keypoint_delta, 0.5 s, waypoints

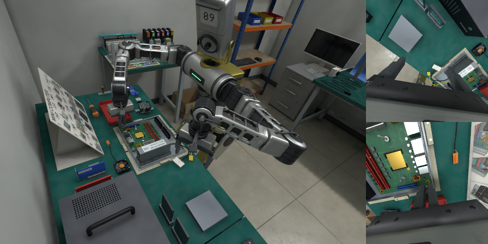R -219 713 784, 0 100 1, -85 0 -53, 8. L 104 557 470, -1 100 0, -88 0 48, 106. Base. Camera 777, 8 64 76, 99 -13 0

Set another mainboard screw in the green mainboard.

R500516499494500496507500504 L500500500 B500500500
